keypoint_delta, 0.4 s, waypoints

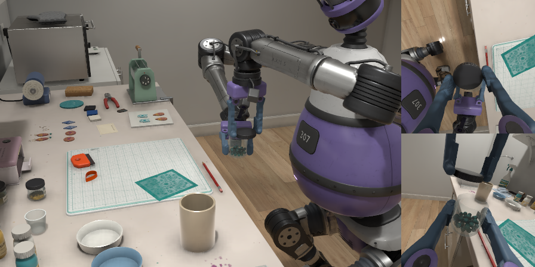R 95 480 1027, -3 7 -100, -100 0 3, 47. L 109 411 992, 0 100 0, -94 0 -34, 52. Camera 570, 0 39 92, 100 0 0

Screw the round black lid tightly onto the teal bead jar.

R500500500488500500512500499 L489506531510501502489501496
